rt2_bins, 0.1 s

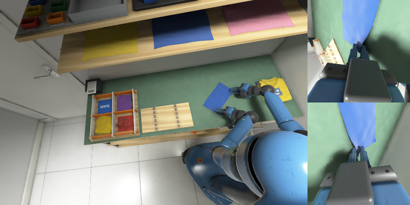R 555 -112 25, 48 48 -73, 52 52 68, 14. L 404 40 26, 48 48 -73, -52 -51 -68, 14. Base. Camera 113 432 1044, 39 6 -92, -10 -99 -11

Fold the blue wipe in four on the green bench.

0 124 125 130 128 128 128 210 124 124 129 128 128 128 210 128 128 128
